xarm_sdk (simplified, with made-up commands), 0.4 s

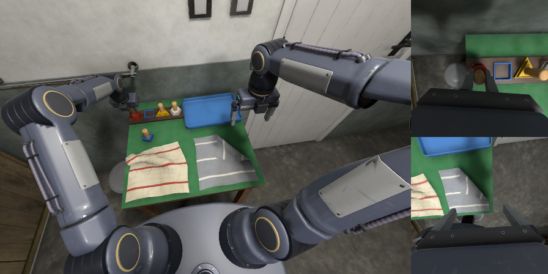R 389 -217 247, 0 0 -100, 0 -100 0, 110. L 676 255 64, 30 -3 -95, -10 -100 0, 23. Base. Camera 43 -11 700, 55 -8 -83, -15 -99 0
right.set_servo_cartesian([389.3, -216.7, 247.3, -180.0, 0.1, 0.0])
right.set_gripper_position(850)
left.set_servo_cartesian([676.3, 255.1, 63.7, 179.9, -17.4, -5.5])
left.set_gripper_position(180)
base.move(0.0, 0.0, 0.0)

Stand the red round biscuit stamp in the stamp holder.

right.set_servo_cartesian([389.4, -216.5, 247.4, -180.0, 0.1, 0.0])
left.set_servo_cartesian([676.5, 255.3, 54.1, 179.9, -17.4, -5.5])
left.set_gripper_position(0)
base.move(-0.1, 0.0, 0.0)
